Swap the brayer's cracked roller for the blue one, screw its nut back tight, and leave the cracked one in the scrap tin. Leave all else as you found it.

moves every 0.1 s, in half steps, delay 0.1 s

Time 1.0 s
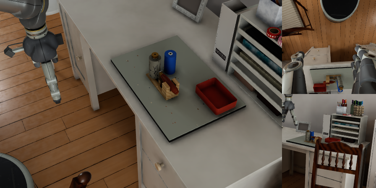C547 R425688446500600500464500593152t500408676i530590678m500590678r470590678e328599437

hold
Ri500503499r500503499
Ri500513494r500513494
Ri500521490r500521490
Ri500528482r500528482
Ri500521485r500521485
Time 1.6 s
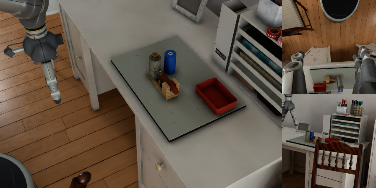C547 R425688446500600500464500593152t500408676i530611668m500590678r470611668e328599437

Ri500512490r500512490
hold
Ri500508494r500508494
Ri500507494r500507494
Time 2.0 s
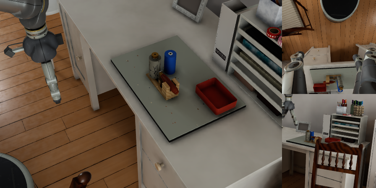C547 R425688446500600500464500593152t500407676i530619662m500590678r470619662e328599437

Ri500505496r500505496 B503500500
Ri500503497r500503497 B511500500
B522500500
Ri500502498r500502498 B532500500
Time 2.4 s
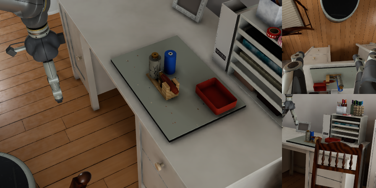C547 R429687448500600500464500593152t500407676i530622659m500590678r470622659e333599439

B541500500
B549500500
B556500500
B561500500
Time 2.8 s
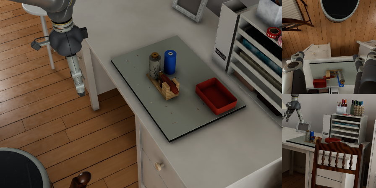C547 R449688455500600500464500593152t500407676i530623659m500590678r470623659e352599447

B565500500
B566500500
B566500500
B564500501
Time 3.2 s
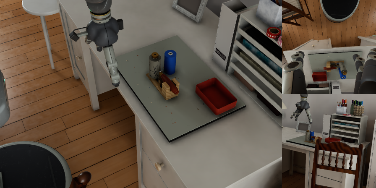C547 R476688466500600500464500593152t500407676i530623659m500590678r470623659e379599457

B560500501
B554500500
B547500500
B538500500
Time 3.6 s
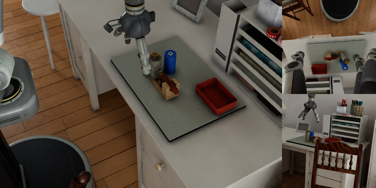C547 R498688475500600500464500593152t500407676i530623659m500590678r470623659e402599466

B529500500
B518500500
B508500500
hold
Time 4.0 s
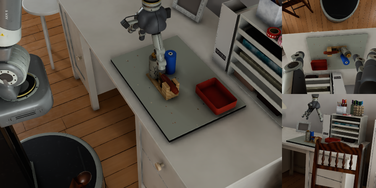C547 R507688478500600500464500593152t500407676i530623659m500590678r470623659e410599469

hold
hold
hold
R501506513500516500500t500507500i500502498m500493500r500502498
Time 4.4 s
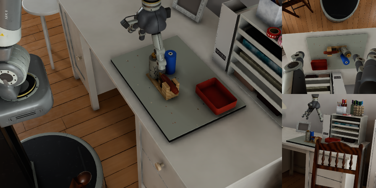C547 R506688478500600500464500593152t500407676i530623659m500590678r470623659e410599469

R504514528500534500500t500512500m500488500
R506522546500552500500m500489500
R507528559500568500500t500510499m500490499
R510532566500576500500t500508499m500490499
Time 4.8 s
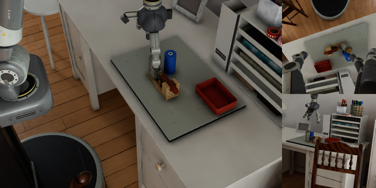C547 R507692487500600500501500600134t500419676i530622659m500577678r470622659e413600472

R510532566500578500500t500507500m500489500
R510532566500578498500t500506500m500488500
R508532565500578498500t500507500m500488500
R508532565502578498500t500507500m500488500
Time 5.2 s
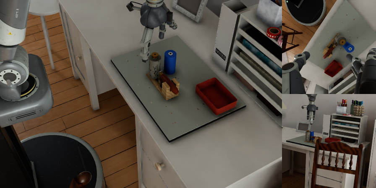C547 R510699502500600499557501582113t500427676i530622659m500563678r470622659e419602477

R509530561502574498500t500508500m500488500
R508526557500566498500t500508500m500488500
R504522544500552500500t500509500m500488500
R504514530502534500500t500509500m500488500
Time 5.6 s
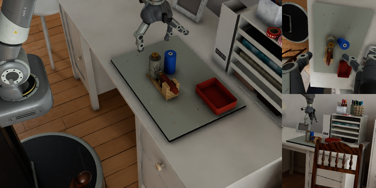C547 R511705514500600499590501544090t500436676i530622659m500549678r470622659e423605483

R503506513502518498500t500510500m500488500
Rt500510500m500488500
Rt500510500m500488500
R500500498500498500500t500509500m500495500
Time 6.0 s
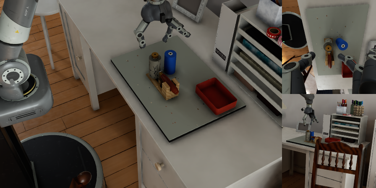C547 R512706516500600500593500537066t500446676i530622659m500536678r470622659e424605483

R500500500t500511500m500495500
Rt500512500m500496500
Rt500512500
Rt500512499m500498500
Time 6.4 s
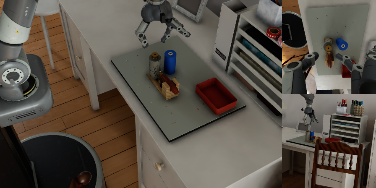C547 R512706516500600500593500538049t500458676i530622659m500530678r470622659e424605483

Rt500503499i500502498m500495499r500502498
R500502500500522500500t500512497i500499500m500481494r500499500
R498506500500562500500t500503500i500503497m500499500r500503497
R498510500500588500500t500513497i500501499m500486495r500501499
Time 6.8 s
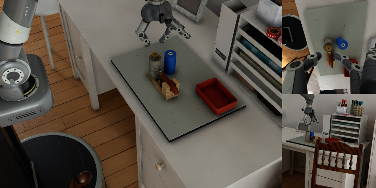C547 R512707515500600500599500516028t500467675i530619662m500519675r470619662e424605484

R498510500500596500500t500501501m500511503
R500510500500596500500i500503497r500503497
R500510500500596500500i500505496r500505496
R498510500500598500500
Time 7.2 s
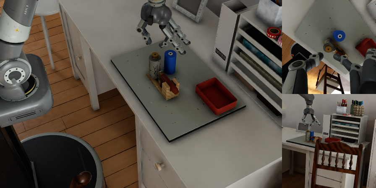C547 R511709516500600500584500446035t500469675i530619662m500528678r470619662e423606487

R498510500500598500500
R498510500500596500500i500505496r500505496
R498510500500596500500
R500510500500596498500i500502498r500502498
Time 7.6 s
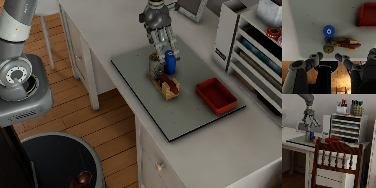C547 R511711515500600500525500403037t500469676i530624658m500529678r470624658e423606491

R500510500500596498500
R498510500500596500500
R498510500500598500500
R498510500500596500500
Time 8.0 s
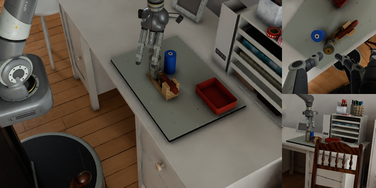C547 R511713515500600500453500412037t500469676i530625657m500529678r470625657e422607495

R498510500500596500500
R500508500500574500500
R500504500500536500500
hold
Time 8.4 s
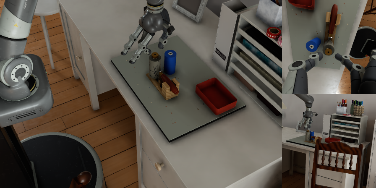C547 R511715515500600500415500448037t500469676i530625657m500529678r470625657e421608498

hold
hold
R502508502500518500500t500502500m500497500
R502516502500538500500t500507498i500495504m500489497r500495504
R502520502500548500500t500503499i500499501m500495499r500499501
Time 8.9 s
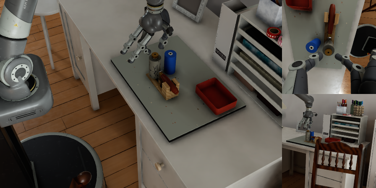C547 R511716516500600500410500456035t500469676i530624657m500528678r470624657e421609500

R502522502500548500500t500499500i500501499m500502500r500501499
R502526500500536500500t500497501
R502526500500520500500t500502501m500499501
R500516498t500509501m500495501
